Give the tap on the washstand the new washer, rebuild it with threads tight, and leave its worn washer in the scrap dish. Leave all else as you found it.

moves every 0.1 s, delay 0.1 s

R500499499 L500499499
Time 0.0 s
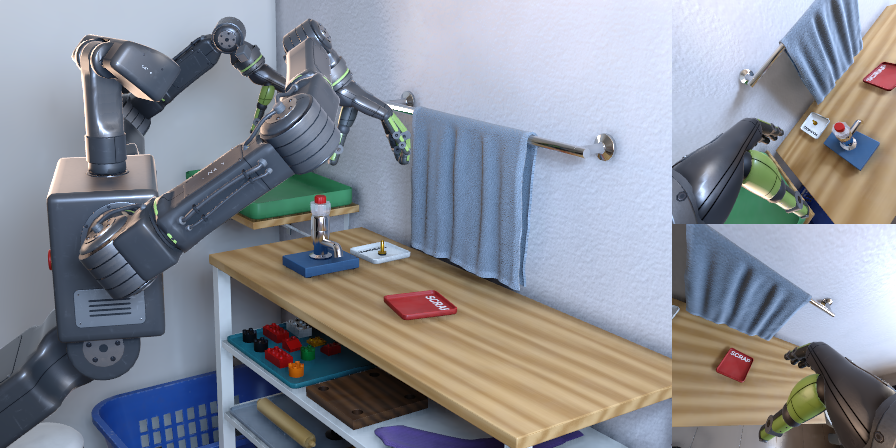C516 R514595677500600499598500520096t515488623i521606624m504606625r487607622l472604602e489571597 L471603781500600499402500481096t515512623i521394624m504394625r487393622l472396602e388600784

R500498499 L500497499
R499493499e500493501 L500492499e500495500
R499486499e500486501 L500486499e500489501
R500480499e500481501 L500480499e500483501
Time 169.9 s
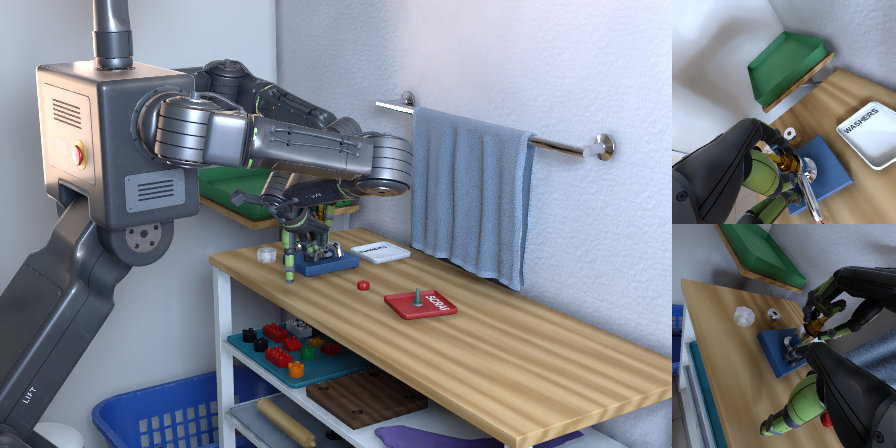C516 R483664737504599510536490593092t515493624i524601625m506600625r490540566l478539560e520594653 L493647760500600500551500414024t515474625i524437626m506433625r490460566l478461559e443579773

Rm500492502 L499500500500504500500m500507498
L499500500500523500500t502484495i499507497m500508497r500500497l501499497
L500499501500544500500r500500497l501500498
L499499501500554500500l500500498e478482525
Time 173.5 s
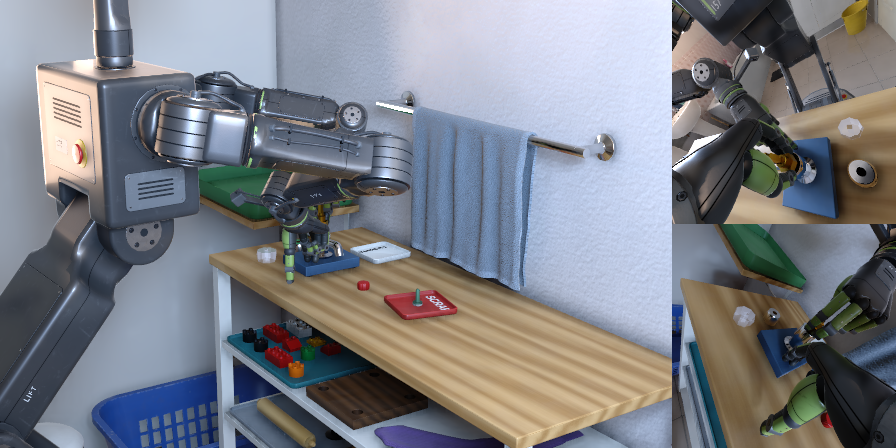C516 R483664737504599510536490593093t515493624i524601625m506601625r490540566l478539560e520594653 L492647760500600500550500586022t514473624i524437625m506435625r490457556l478458551e436587780

Lt500505500i500495500m500495500
Lt501508500i500490500m500491500r500502504l500502503
Lt501506500i500492500m501492500r500501503l500501503
Rm500488502 Lt501503500r500502507l501502506
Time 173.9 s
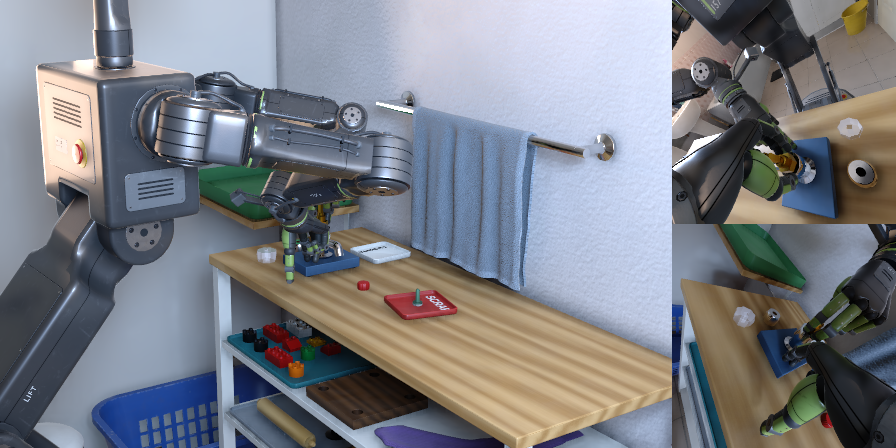C516 R483664737504599510536490593093t515493624i524601625m506601625r490540566l478539560e520594653 L492647760500600500550500586038t515480624i524428625m506426625r490459558l478459553e436587780

L500499499500497500500m501499500r500501504l501501504
L500500500500478499500m500501500l500500503
L500500500501458499500t500499500r500500502l500500502e465498531
Rm499488502 L499499501500449499500
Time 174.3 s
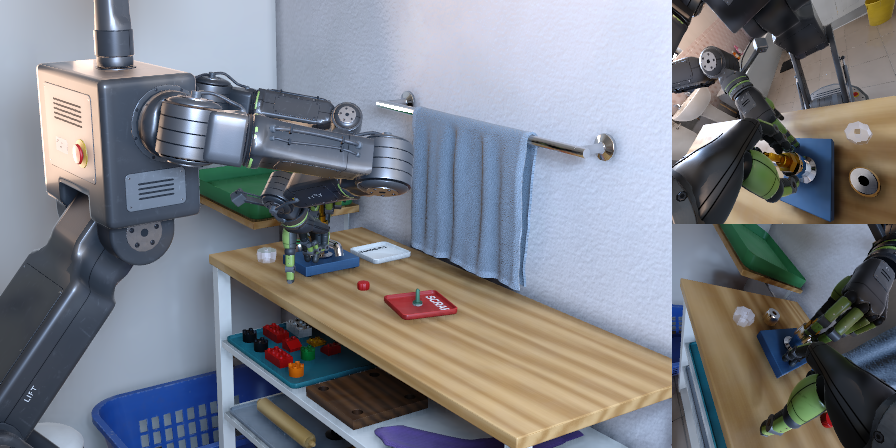C516 R483664737504599510536489593092t515493624i524601625m507600625r490540566l478539560e520594653 L493648760500600501521499598040t515481624i524426625m506426625r490460563l478460557e429587786

L499498500499447499500r500500502
L500499500499447499500r500500502l501500501e458491526
L500498500500448499500r500500502
L500497499500455499500e473477514
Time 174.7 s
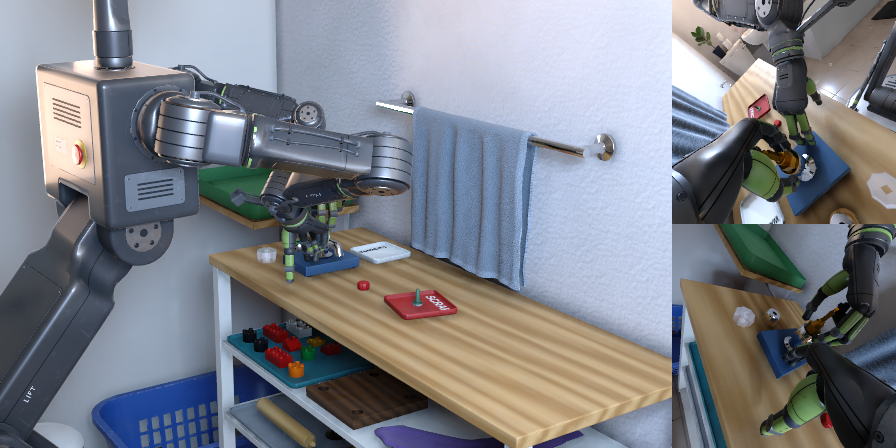C516 R483664737504599509536490593092t515493624i524601625m506600625r490540566l478539560e520594653 L492647760499600501446499584039t515480624i524426625m506426625r490460565l479460559e411583798

L500498499499463498500l500501501
L501498499500468499500e492472503
L500499499500470500500
Rm500489502 L500499498499472500500e498485500
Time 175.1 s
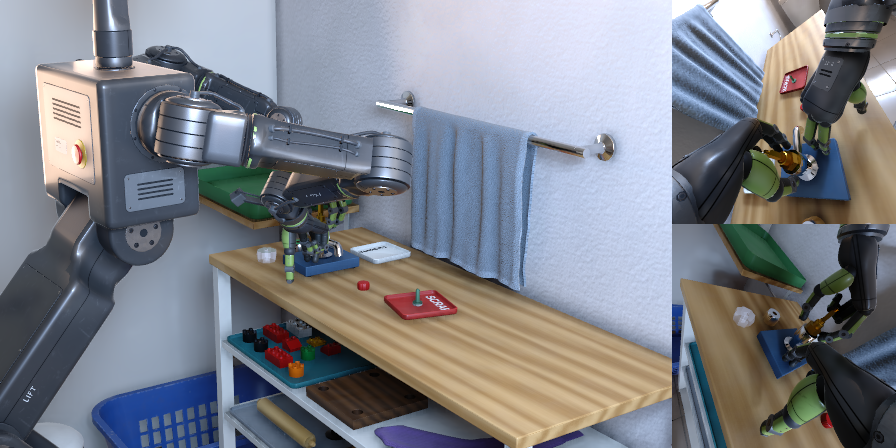C516 R483664737504599510536490593092t515493624i524601625m506600625r490540566l478539560e520594653 L492647760499600501412499547039t515480624i524426625m506426625r490460566l478461560e407572799

L499499498499473500500e496506502
L499499499500472500500
Rm499490502 L500499500501468499500
L501499499500463499500
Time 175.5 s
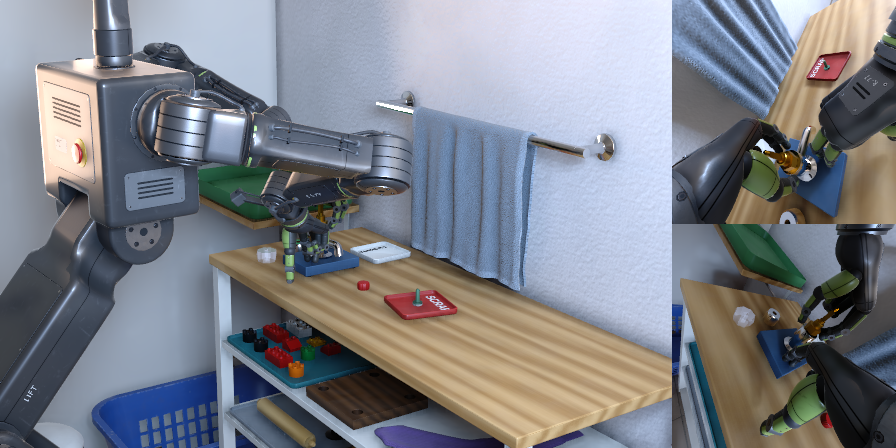C516 R483664737504599509536490593092t515493624i524601625m506599625r490540566l478539560e520594653 L492647760499600500400499506039t515480624i524426625m506426625r490460566l478461560e407574800

L502498499500458499500
L502498499500453499500
L501499499500449500500e534511483
Rm500491502 L501500499500447500500
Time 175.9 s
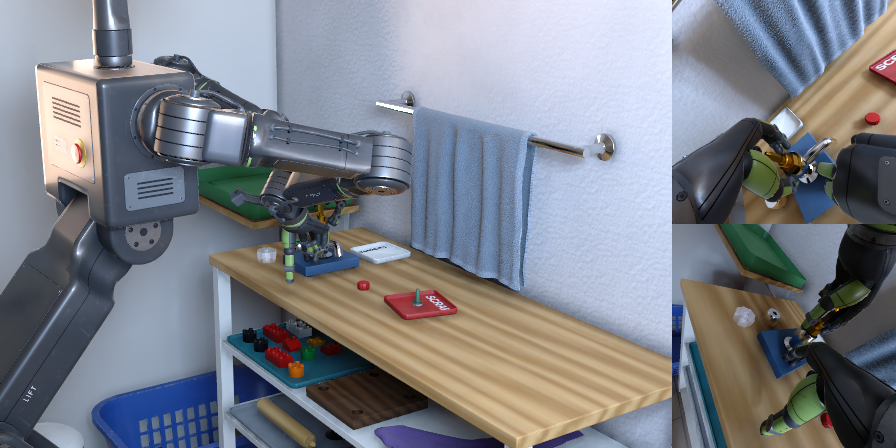C516 R483664737504599509536490593092t515493624i524601625m506600625r490540566l478539560e520594653 L492647760500600499419500442039t515480624i524426625m506426625r490460566l478461560e416581796

L501499499501447500500e540511474
L500500499501447500500
L500499499500447501500e536505470
L499500499500447501500e533495470
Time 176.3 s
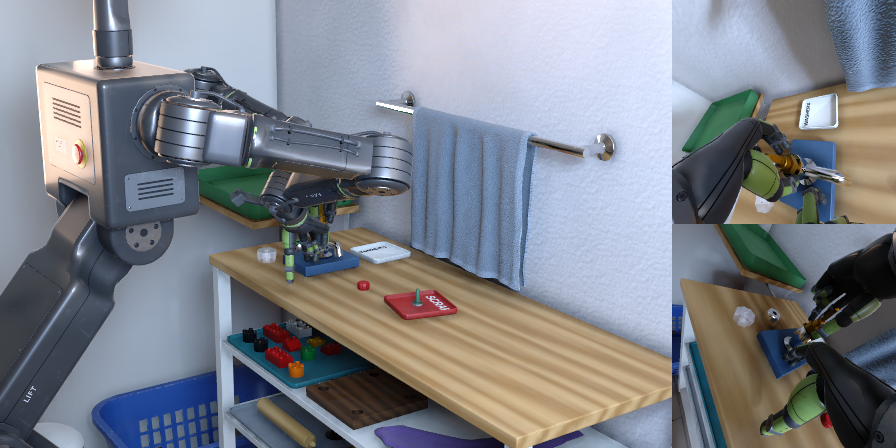C516 R483664737504599510536490593092t515493624i524601625m506600625r490540566l478539560e520594653 L493647760501600499484499401039t515480624i524426625m506426625r490460566l478461560e432585784

L500499500501454500500e529488472
L499499500500473500500
Rm500492503 L499498500500491500500
hold
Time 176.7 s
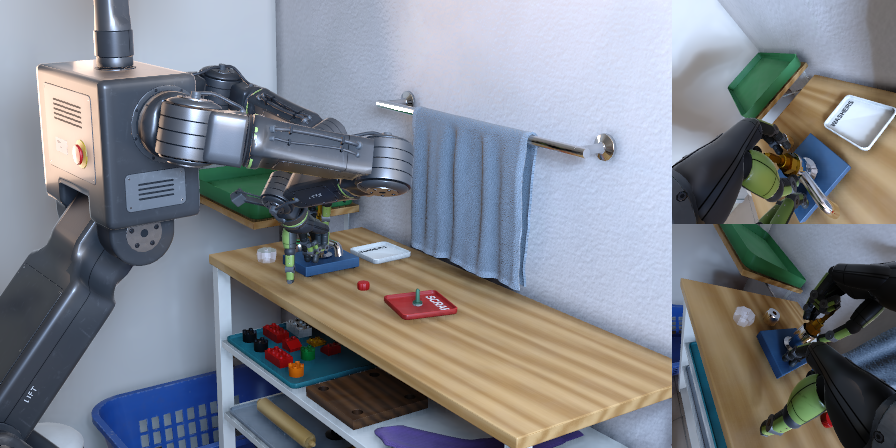C516 R483664737504599510536490593092t515493624i524601625m507600625r490540566l478539560e520594653 L493647759500600500528500404039t515480624i524426625m506426625r490460566l478461560e439582777

hold
Lt500495500i500504500m500504500
hold
Rm499492502 Li500504500m500504500
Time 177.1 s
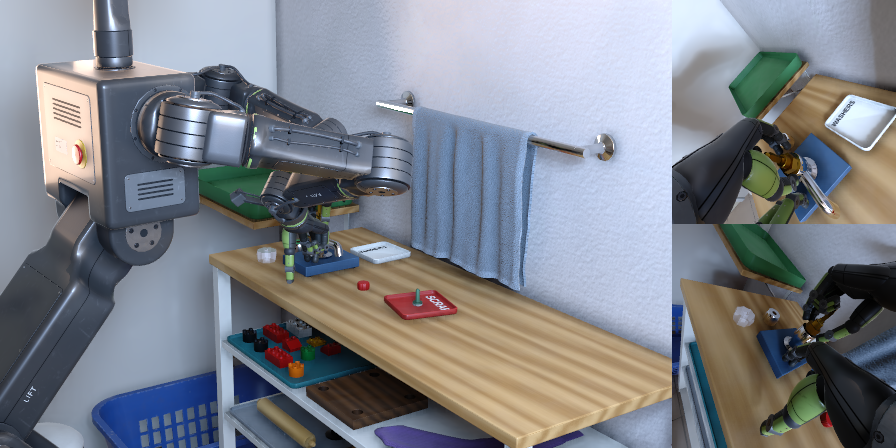C516 R483664737504599510536490593092t515493624i524601625m507600626r490540566l478539560e520594653 L493647759500600500527500404032t515477624i524429625m506429625r490460566l478461560e439582777

Lt500496500i500504500m500504500
Lt500496500i500504500m500504500
Lt500496500i500504500m500504500
Lt500496500i500504500m500504500
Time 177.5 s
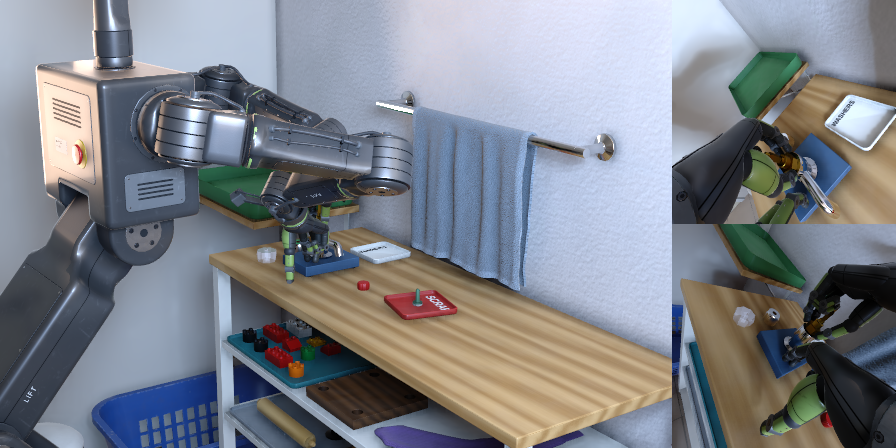C516 R483664737504599510536490593092t515493624i524601625m506600626r490540566l478539560e520594653 L493647759500600500527500404024t515473624i524434625m506433625r490460566l478461560e439582777

Lt500501500i500504500m500499500
Lt500493498i499503499m500503499l501500499
Rm500492501 Lt502481494i498508498m500509497r500500497l501499498
Lt502474491i498511496m500512495l501500497
Lt502479493i499509497m500510496r500500497l501500497
L500499500500506500500t502478493i499510497m500510496r500500497l501500497
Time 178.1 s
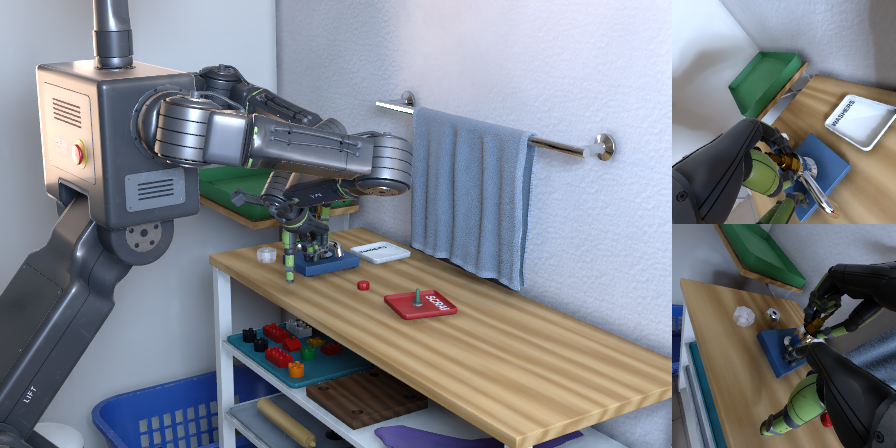C516 R483664737504599510536490593093t515493624i524601625m507600625r490540566l478539560e520594653 L493647759500600500527500404020t515471624i524436625m506435625r490460563l479461557e439582777

L499499501500526500500m499511496r500500497e489489513
L498499501500543500500i498511497r500500497l500500498
Rm499492503 L497499501500550500500t502477492r500499497l500500498e473484527
L497499501500552501500t502473490i498513496m500512495l500500498
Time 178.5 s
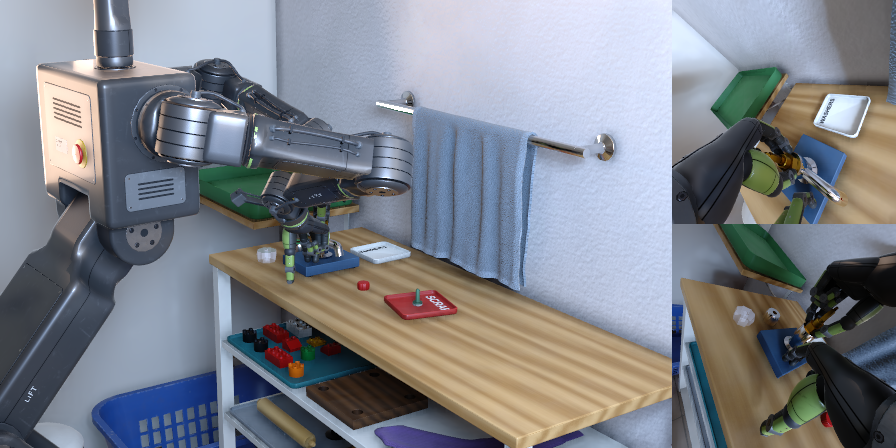C516 R483664737504599509536490593093t515493624i524601625m507601625r490540566l478539560e520594653 L492647759500600500483500401020t516471624i524436625m506435625r490460560l479461554e432577785

L497500501500552501500t501471489i498515495m500513495r500499497l500499498e466486526
L498500501500552501500t501471488m500513494
Rm499491502 L498500501500552501500t500471488r500499498l500499499e463490522
L498500501499551500500m500514494l500499499
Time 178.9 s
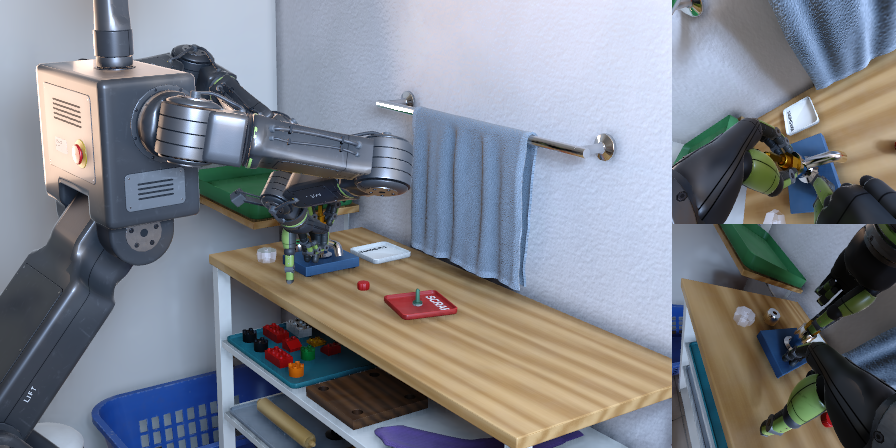C516 R483664737504599510536490593093t515493624i524601625m506601625r490540566l478539560e520594653 L492647759500600500419500441019t517470624i525435625m506435625r490459557l478460552e417572795

L498500501499550500500t500472489r500499499l500499499
L499501501500546501500e484479505
L499500501500536500500
L499500501499527500500e501479496
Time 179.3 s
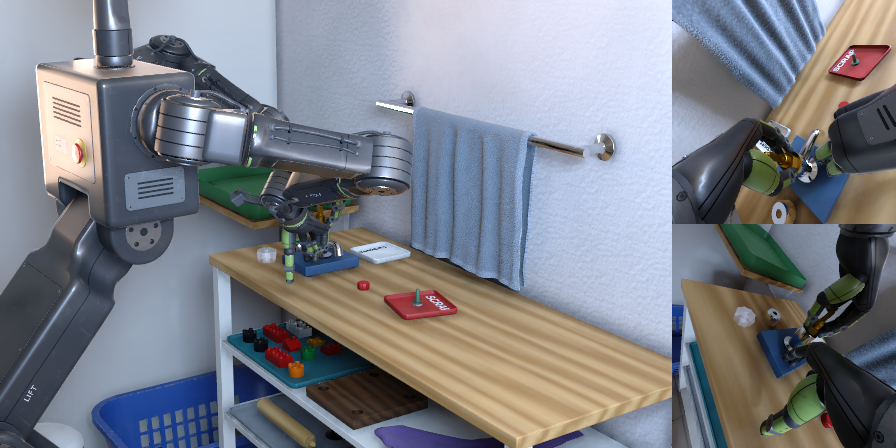C516 R483664737504599510536490593093t515493624i524601625m506600625r490540566l478539560e520594653 L492647759500600501400499508020t517470624i525435625m507435625r490458556l478459551e409565798

L500500502499523500500
Rm499491503 L501500502500521500500e501502500
L501500502501522500500e494526507
L501501501501526501500e491542509
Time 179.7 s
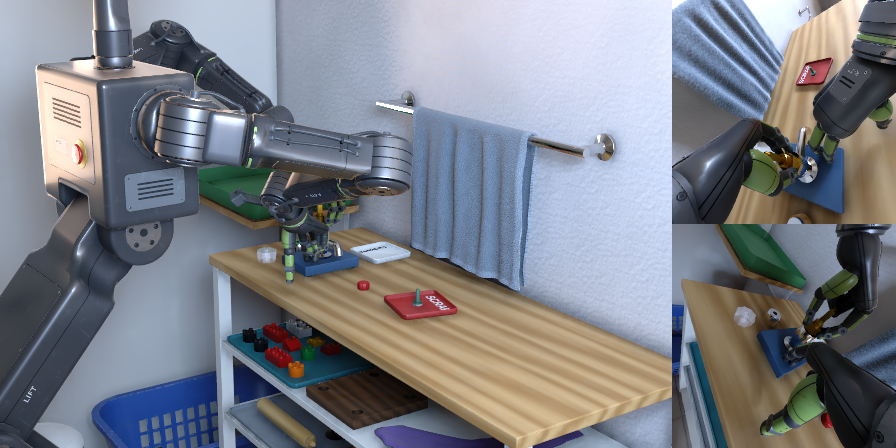C516 R483664737504599510536490593093t515493624i524601625m506601625r490540566l478539560e520594653 L492647759500600500409500541019t518470624i525435625m507435625r490458556l478459551e409566798

L501501501500528501500e495546506
L500501500499530501500t497472489r499499500e500546500
L500502500499537501500
Rm500490502 L500502500500544501500t494473489i497514495
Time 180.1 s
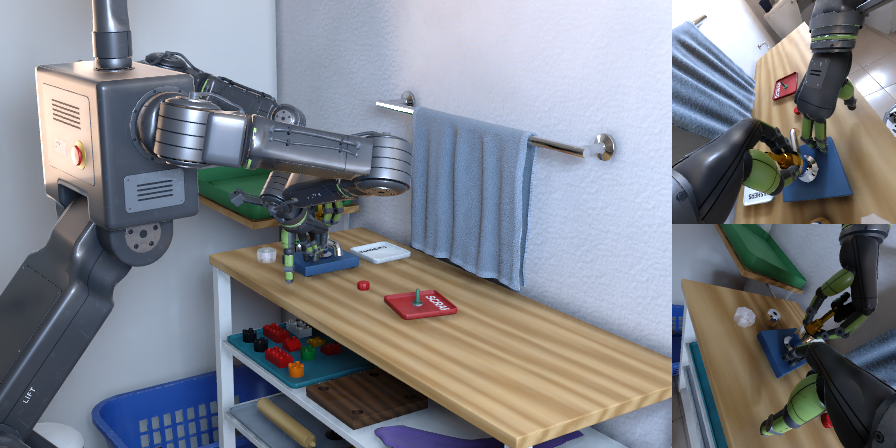C516 R483664737504599510536490593093t515493624i524601625m506601626r490540566l478539560e520594653 L492647760500600500435500576017t521468624i525436625m506436624r490458556l478459551e410584798

L500501499500534501500
L500501499499515501500t490474489m500511495
hold
L499501499
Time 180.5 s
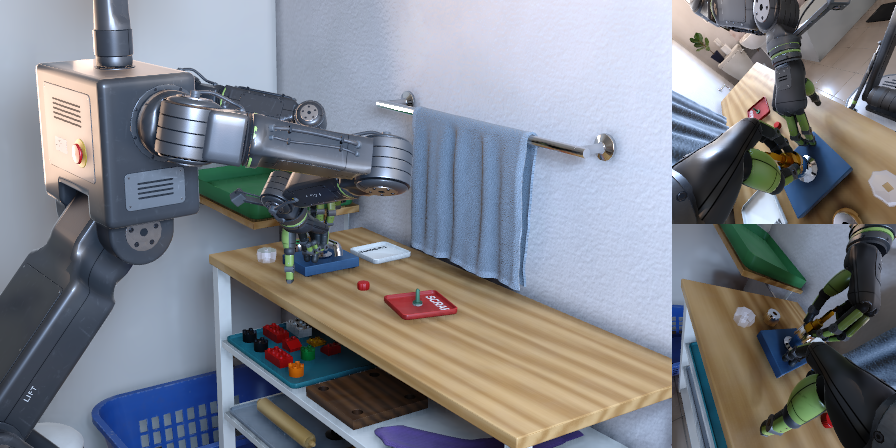C516 R483664737504599510536490593093t515493624i524601625m507600626r490540566l478539560e520594653 L492647760501600499468501595016t523468624i524437625m506437624r490457556l478459551e415587795

Rm499491501 Lt490477491i498512496m500509496
R498506492 Lt495491497i499505498m500504498
R497498489 Lt500501500i500499500m500499500
R496487485 Lt500503500i500497500m500497500
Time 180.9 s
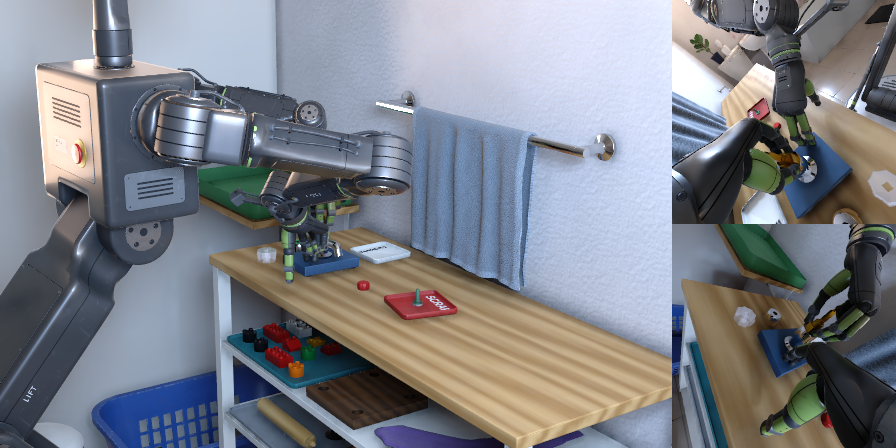C516 R482664736503600508536491593093t515493624i524601625m507601625r490540566l478539560e520593653 L492647760500600499468501595017t523468624i524436625m505437624r490457556l478459551e415587795

R496476483497501501500m499493501 L499499499t500505500i500495500m500495500
R502468479498504501500m500504499 L499494500501500500500t496516500i500485500m501485500r500501502l500500502
R510465473499507501500m500508499 L500487500t494519500i500482500m501485501r500502506l500501503
R522468466499511500500 L500478499t494513500i500489500r500501505l501502506
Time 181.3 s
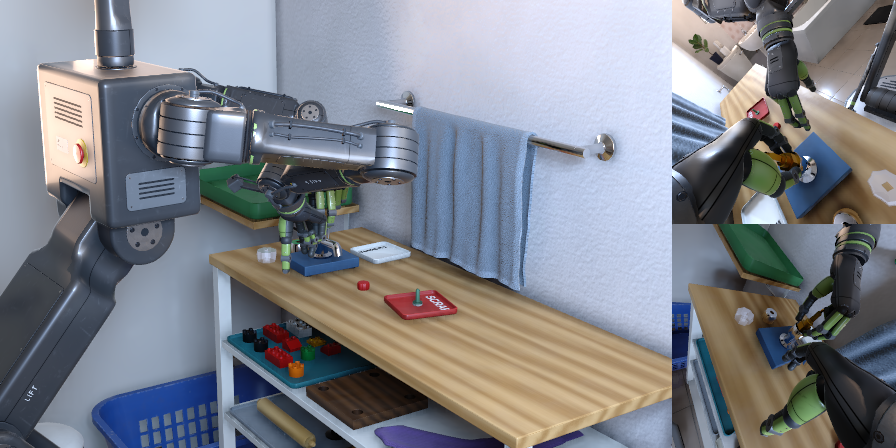C516 R483654728502600505540495592090t515493624i524601625m506594626r490540566l478539560e523585645 L492646760500600500468500595038t522479624i524425625m506426624r490458557l478459552e415586796

R531473462499514500500 L499470498t495505500
R535476461499516500500m501502500 L499462500500498500500r500500502l500500503
R537477461499516501500 L498458502500494500500m500499500r500500502l500500502
R537478461499516501500 L493475511500479500500r500500502e478484511
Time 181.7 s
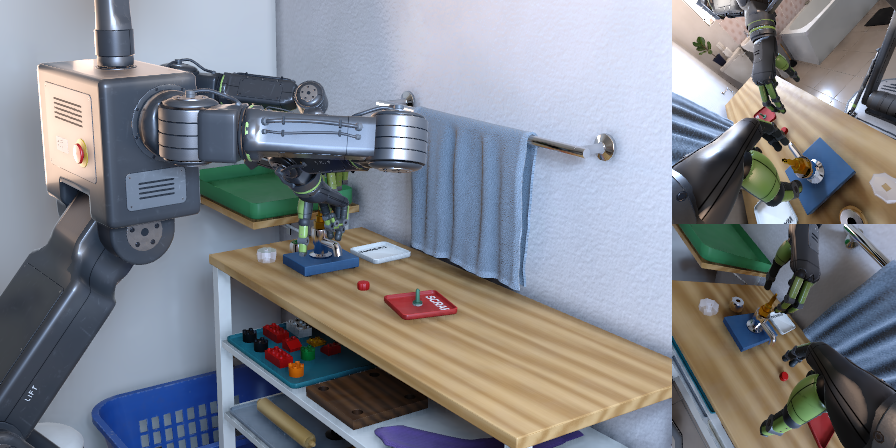C516 R497642711503600504558495581093t515493624i524601625m506600626r490540566l478539560e523577623 L492632760500600500466500594054t516488624i524418625m506419625r490459562l478460557e413579797

R536477461499516500500 L487498522500462500500r500500502e460488517
R534477463499516500500 L484511527499455500500l501500501
R534478465499515501500 L484514527499454499500r500500502l501500501
R533481467498514501500 L485515524500456499500r500501501e466490507
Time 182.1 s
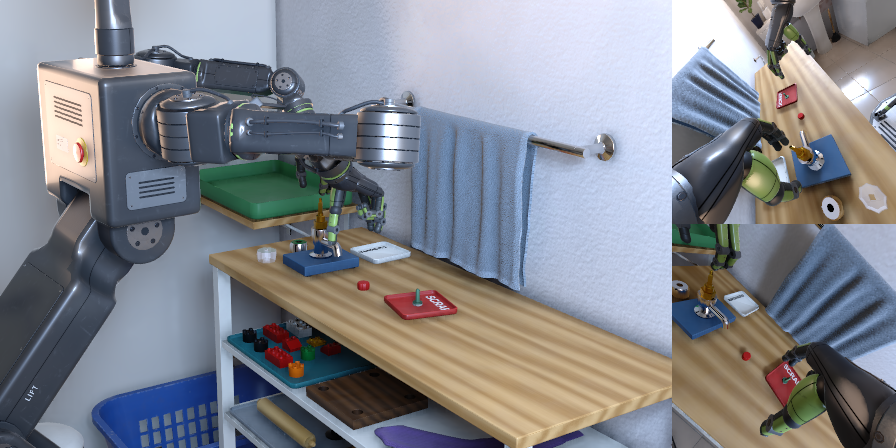C516 R513633695502600503576497565093t515493624i524601625m507601626r490540566l478539560e516573602 L487631769500600500422500563054t516488624i524418625m506419625r490459565l478461559e395575803

R531482468499514500500 L487514520500460499500e475491504
R529482469499513500500 L489516518500462500500r500501501e482506503
R529482470499513501500 L491524514500461501500
R529481470499513501500 L494531510500461500500e499527500
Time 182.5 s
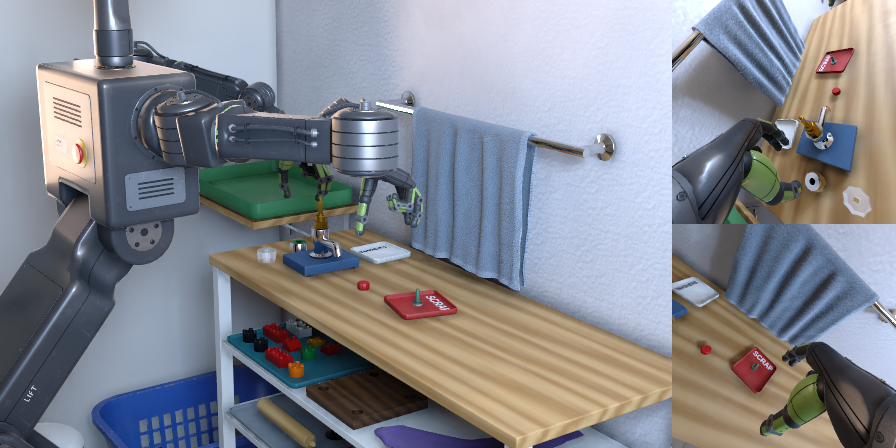C516 R527625681501600501588499548093t515493624i524601625m507601626r490540566l478539560e508573590 L482639778500600500400500507054t516488624i524418625m506419625r490460566l479461559e387576804

R527484472499511500500 L497533505501466499500
R523486476499510500500 L498531502501473499500
R517488481500508500500 L500525500501483499500
R512491486500506500500 L499519500500492500500
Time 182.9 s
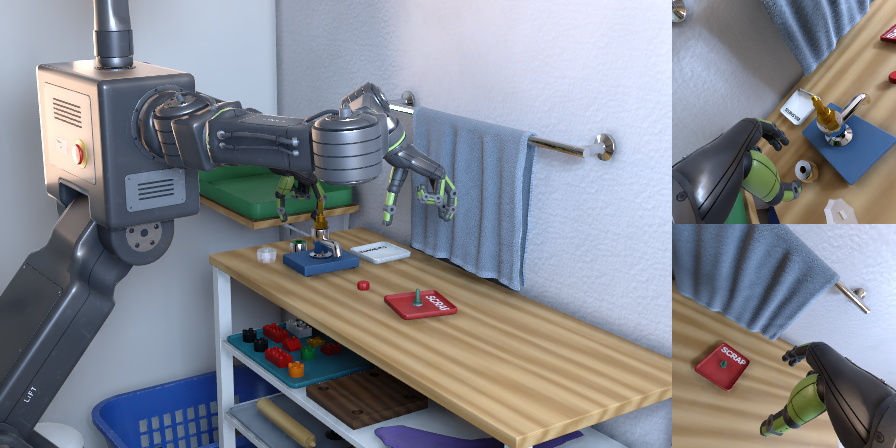C516 R538618670500600500594500533093t515493624i524601625m507601626r490540566l478539560e503573584 L481653780500600500407500462054t516488624i524418625m506419625r490460566l479461559e391587803

R506494493 L499510500500497500500
hold
R499499500
L499499500
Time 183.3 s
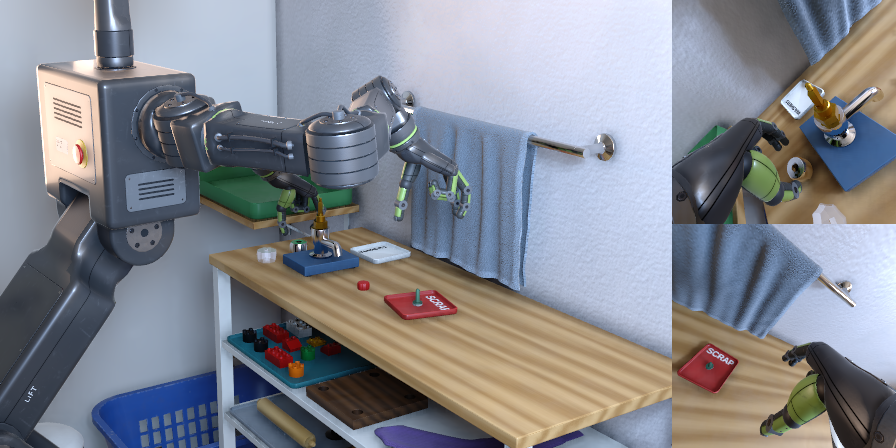C516 R541617667500600500596500529093t515493624i524601625m507601626r490540566l478539560e503573583 L481657780500600500409500458054t516488624i524418625m506419625r490460566l479461559e391589803

hold
hold
hold
L498499500
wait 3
L498501501
L497504501
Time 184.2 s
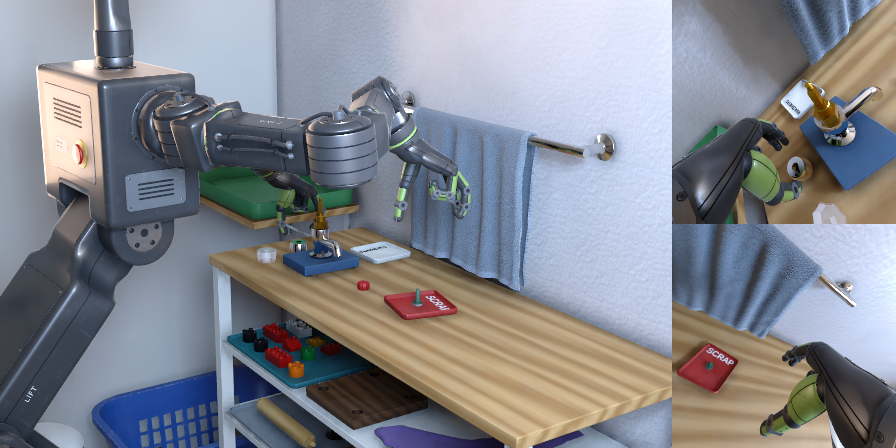C516 R541617667500600500596500530093t515493624i524601625m507601626r490540566l478539560e503573583 L481657780500600500409500458054t516488624i524418625m506419625r490460566l479461559e391589803

L497507501
L498509500
L499512500
L499513499
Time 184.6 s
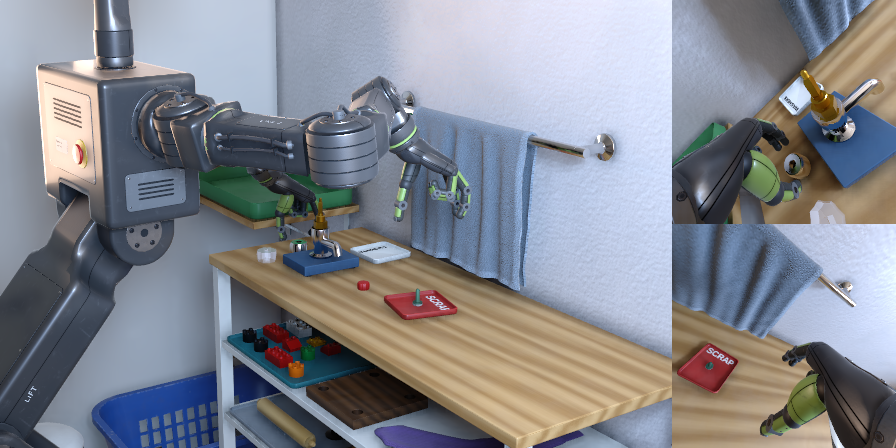C516 R541617667500600500596500530093t515493624i524601625m507601626r490540566l478539560e503573583 L480661780500600500409500458054t516488624i524418625m506419625r490460566l479461559e391591802

L498512500
L498511500
L499508500
L499505499
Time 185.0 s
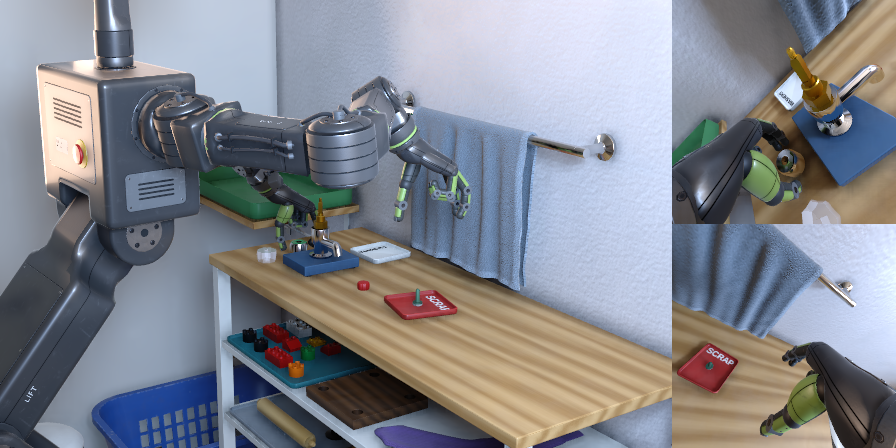C516 R541617667500600500596500530093t515493624i524601625m507601626r490540566l478539560e503573583 L480666780500600500409500458054t516488624i524418625m506419625r490460566l479461559e391594802

L500502500
L500500500
L499499500
hold
Lt499495500i500505500m500505500
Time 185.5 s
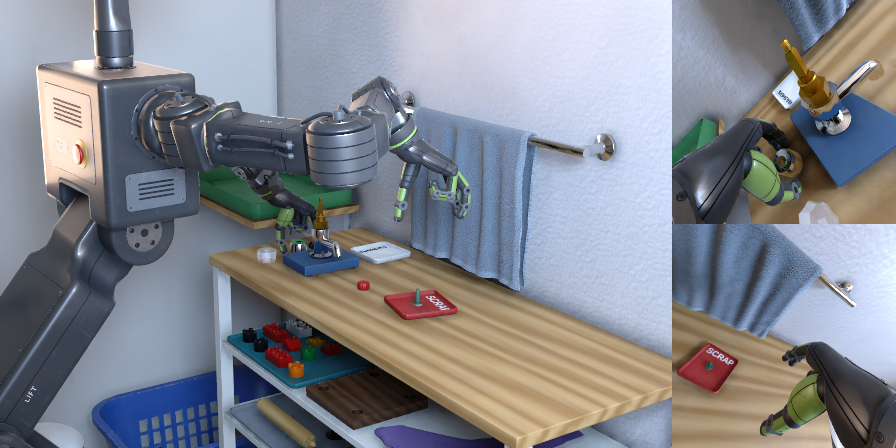C516 R541617667500600500596500530093t515493624i524601625m507601626r490540566l478539560e503573583 L480667780500600500409500458054t516488624i524418625m506419625r490460566l479461559e391595802

hold
Lt500495500i500505500m500505500
Lt500496500i500504500m500505500
Lt500496500i500504500m500505500
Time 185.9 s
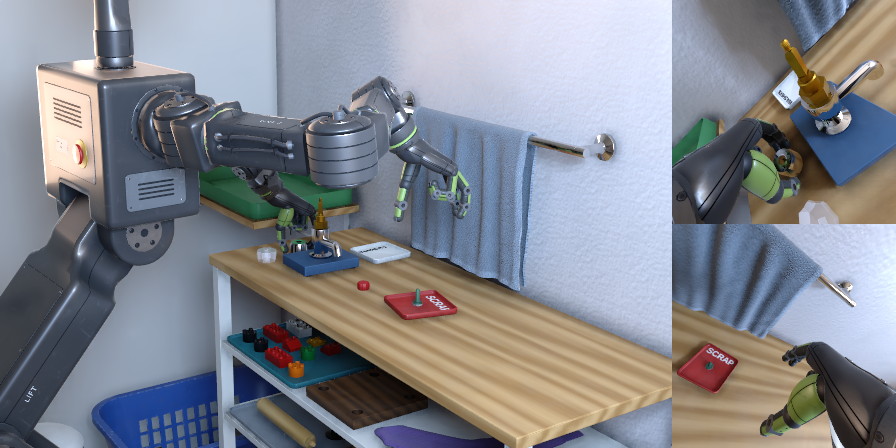C516 R541617667500600500596500530093t515493624i524601625m507601626r490540566l478539560e503573583 L480667780500600500409500458043t515482624i524424625m506425625r490460566l479461559e391595802

Li500504500m500505500
Lt500497500i500504500m500505500
Lt500496500i500504500m500505500
Lt500501500m500499500
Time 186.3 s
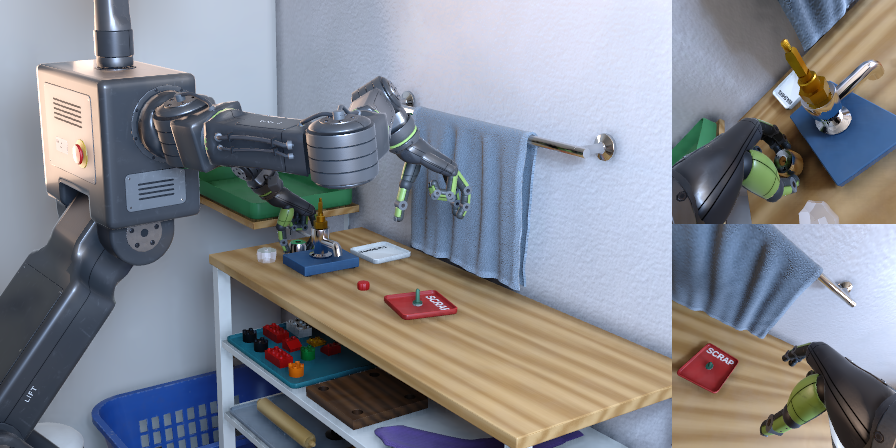C516 R541617667500600500596500530093t515493624i524601625m507601626r490540566l478539560e503573583 L480667780500600500409500458035t515480624i524429625m506430625r490460566l479461559e391595802

Li500501501m500499500
Lt500493499i500501500m500504499r500500499
Lt501486498i499504499m500507498r500500497l500500497
L499498500t501490499m500506499
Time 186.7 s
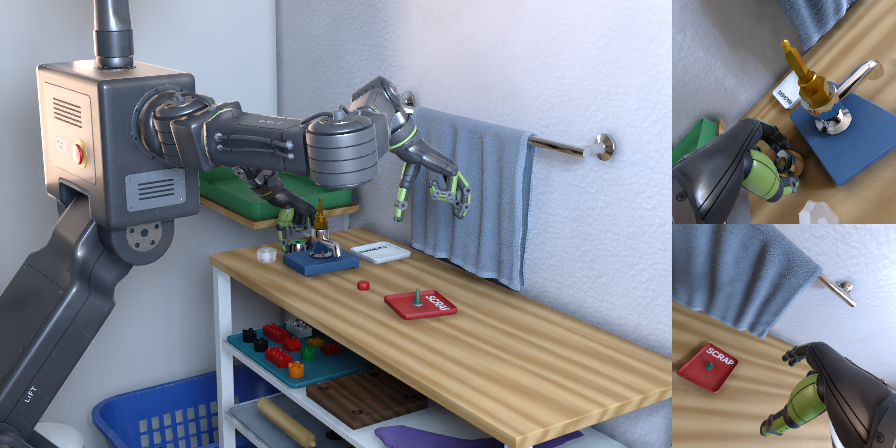C516 R541617667500600500596500530093t515493624i524601625m507601626r490540566l478539560e503573583 L480667780500600500409500458034t515479624i524430625m506430625r490460565l479461559e391595802

L499494500t501490498i499505499m500506498r500500497l501500497e502494501
L499489500t500489498r500500497l501499498
L500481500l501499498
L500473500r500500497l500500498
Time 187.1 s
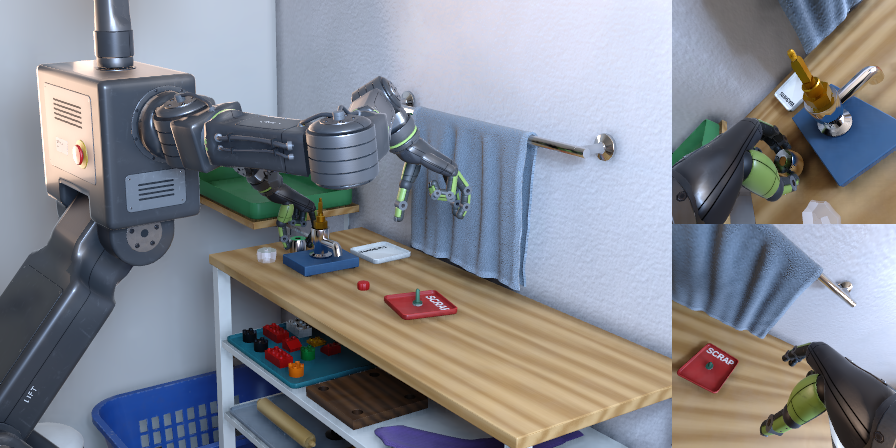C516 R541617667500600500596500530093t515493624i524601625m507601626r490540566l478539560e503574583 L480663780500600500409500458033t515479624i523430625m506431625r490460561l479460555e391592802

L499465500m500506498l500500498
L499458500t500488498r500499497l500500498
L500450500e497475503
L501444499m500507498r500499498l500499498e500470502
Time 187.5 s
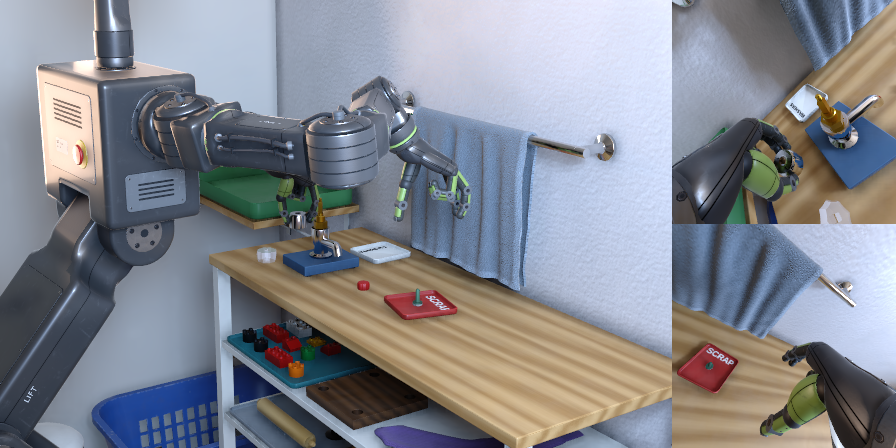C516 R541617667500600500596500530093t515493624i524601625m507601626r490540566l478539560e503573583 L480645780500600500409500458033t515479624i523430625m506431625r490460558l479460553e389583804

L504443493t501487497i500506499r500499498
L508449484t501486497
L515466472t501485497m500508498r500499499l500499499
L520485463i499507498m500508497r500498499
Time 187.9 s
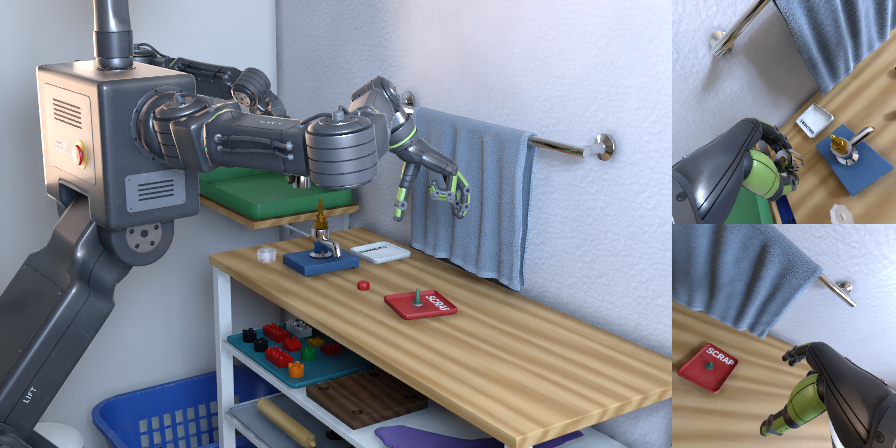C516 R540617667500600500596500530093t515493624i524601625m507601626r490540566l478539560e503574583 L484625773500600500409500459033t515478624i524430625m506430625r490459557l478459551e395574803

L520496463e540495488
L517500469m499509497
L510505480
L504509490
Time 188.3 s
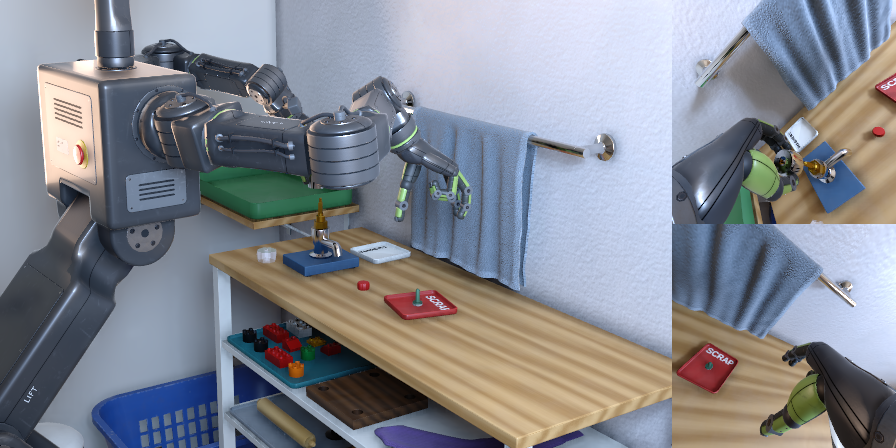C516 R541617667500600500596500530093t515493624i524601625m507601626r490540566l478539560e503574583 L492625760500600500409500458033t515478624i524430625m506431625r490457556l478458551e409573799

L500507497
hold
hold
hold
hold
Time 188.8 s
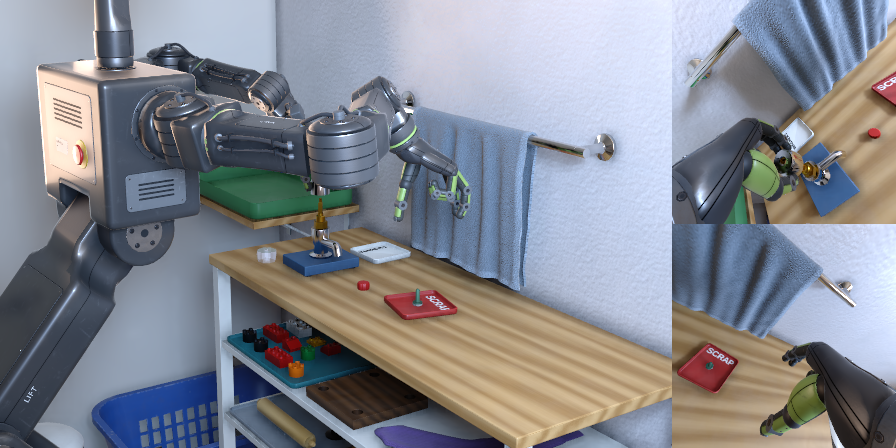C516 R541617667500600500596500530093t515493624i524601625m507601626r490540566l478539560e503574583 L492627759500600500409500458033t515478624i524430625m506431625r490457556l478458551e410574798

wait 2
L499503500
L500507500
L500511500
L499512500
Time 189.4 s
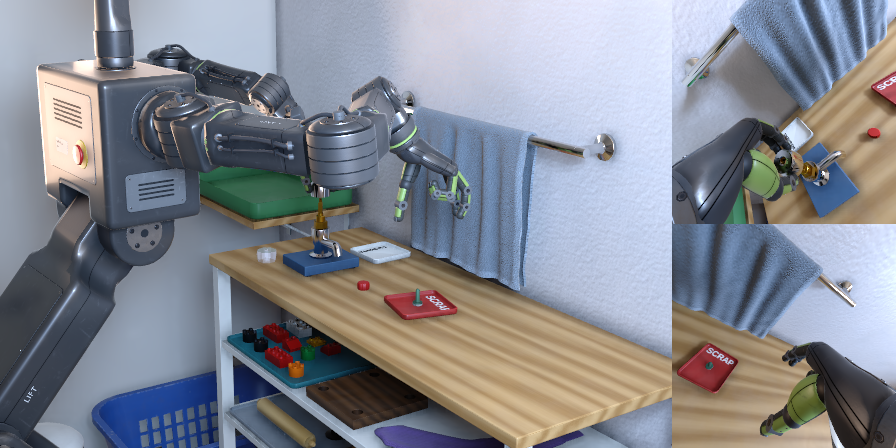C516 R541617667500600500596500529093t515493624i524601625m507601626r490540566l478539560e503574583 L493630759500600500409500458033t515478624i524430625m506431625r490457556l478458551e410576798

L498513500
L498515500
L499515500
L499514500
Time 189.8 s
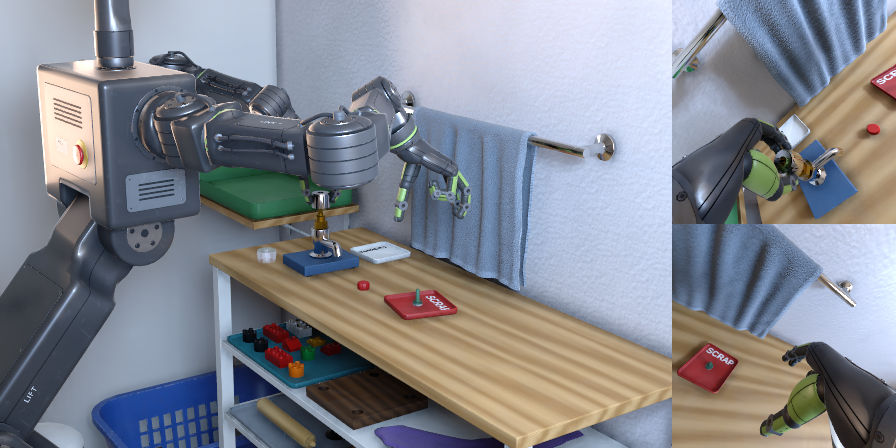C516 R541617667500600500596500530093t515493624i524601625m507601626r490540566l478539560e503574583 L493636759500600500409500458033t515478624i524430625m506431625r490457556l478458551e411580798

L498513500e501506499
L498512500e500503500
L499510500
L499509500
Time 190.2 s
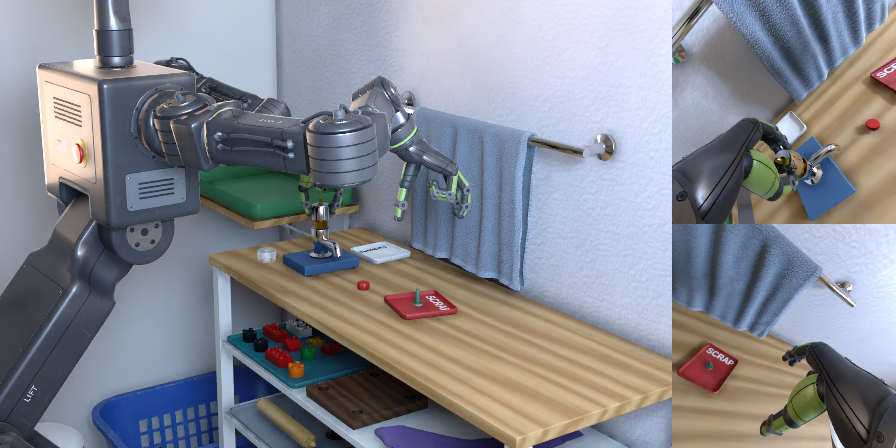C516 R541617667500600500596500530093t515493624i524601625m507601626r490540566l478539560e503573583 L493642759500600500409500458033t515478624i524430625m506431625r490457556l478458551e411582798

L498507500t501483496i499506499
L498509499
L498510500
L498509500
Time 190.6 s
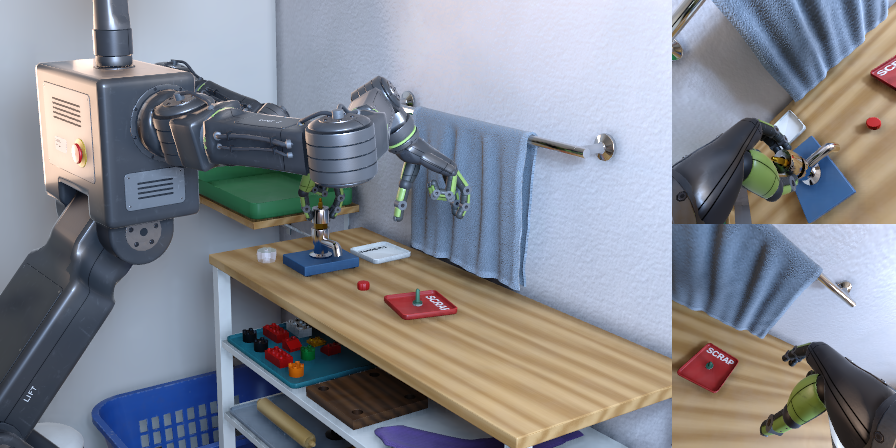C516 R540617667500600500596500530093t515493624i524601625m507601626r490540566l478539560e503573583 L493644759501600500409501458032t514478624i524431625m505431625r490457556l478458551e411583798

hold
hold
hold
hold
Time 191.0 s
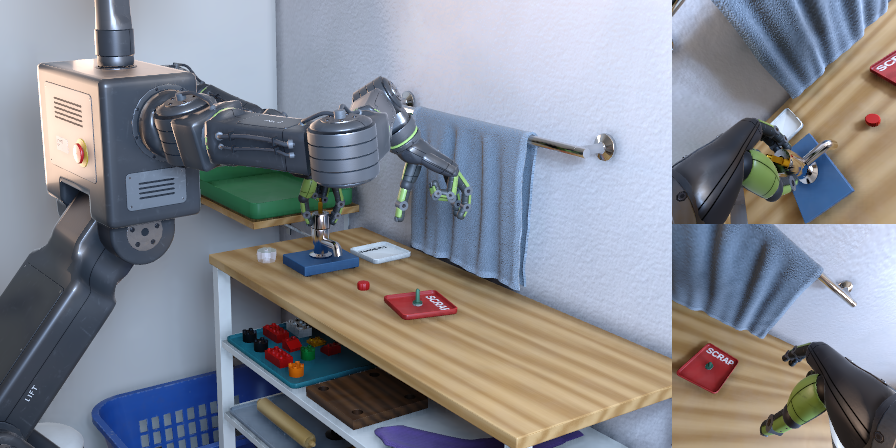C516 R541617667500600500596500530093t515493624i524601625m507601626r490540566l478539560e503573583 L493646759500600500409500458032t514478624i524431625m505431625r490457556l478458551e411584798

hold
R499499500 L499500500
L499501500
L499501500
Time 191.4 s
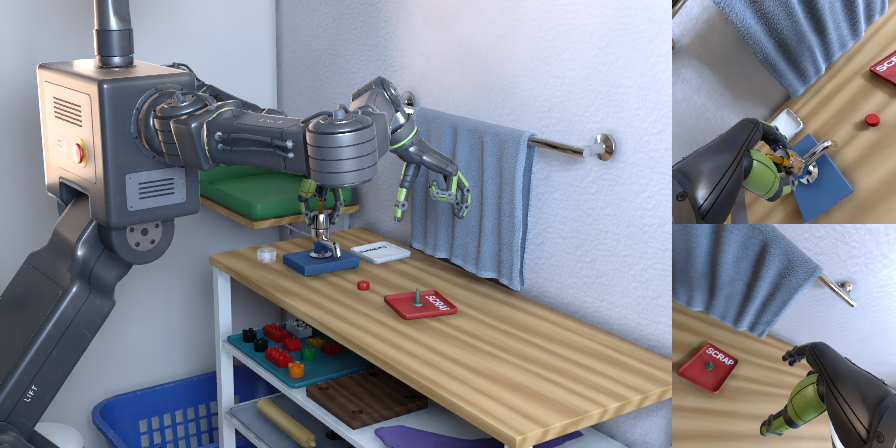C516 R541617667500600500596500530093t515493624i524601625m507601626r490540566l478539560e503573583 L493646759500600500409500458032t514478624i524430625m505431625r490457556l478458551e411584798

hold
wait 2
Lt501492499i499503500m500505499
Lt500499500i500501500m500501500
Lt500502500i500498500m500498500
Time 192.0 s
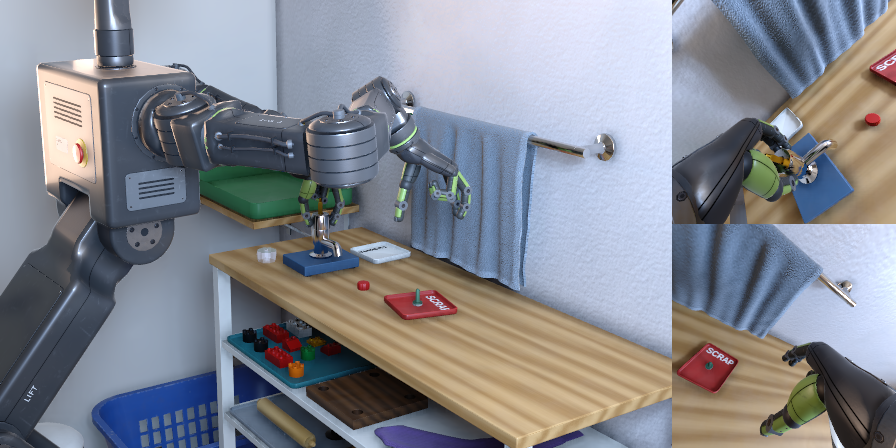C516 R541617667500600500596500529093t515493624i524601625m507601626r490540566l478539560e503573583 L493647759500600500409500458034t514479624i524430625m505430626r490457556l478458551e411585798

Lt500504500i500496500m500496500
Lt500510500i500489500m500488500r500501502l500501501
Lt501509500i500490500m501488500r500503503l501503503
Lt501506500i500493500m501492500r500502506l500501504
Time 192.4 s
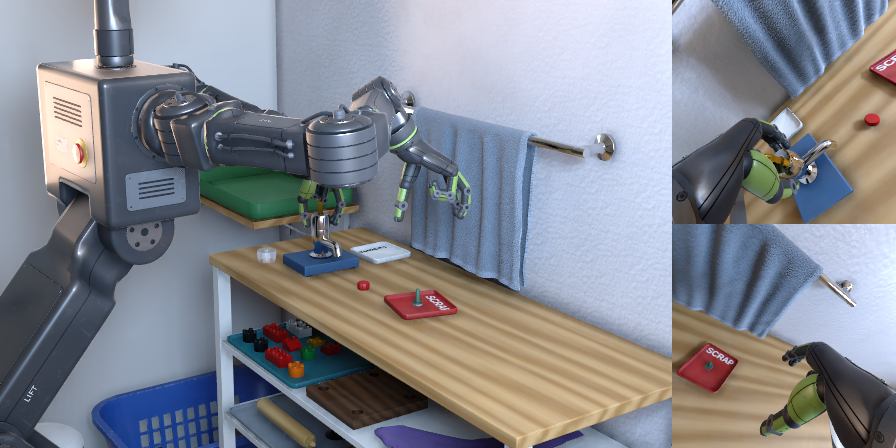C516 R541617667500600500596500529093t515493624i524601625m507601626r490540566l478539560e503573583 L493646759500600500409500458052t514487624i524421625m506419626r490459558l478459552e411585798

Lt501501500m501498500r500501504l500501503
Ll501501506
Lr500500502
hold
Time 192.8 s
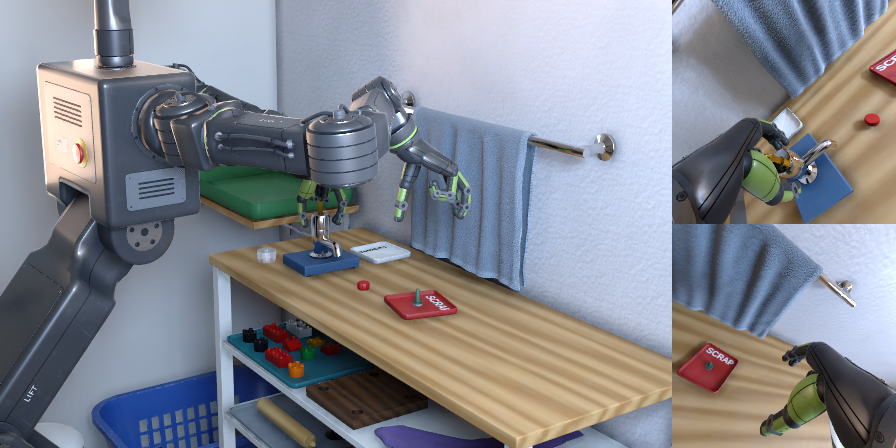C516 R541617667500600500596500530093t515493624i524601625m507601626r490540566l478539560e503573583 L493647759500600500409500458056t515489624i524418625m506417626r490460562l479461558e411585798

L499498500r500500502
L499494500r500500502
L499488500r500500502
L499480500r500500502
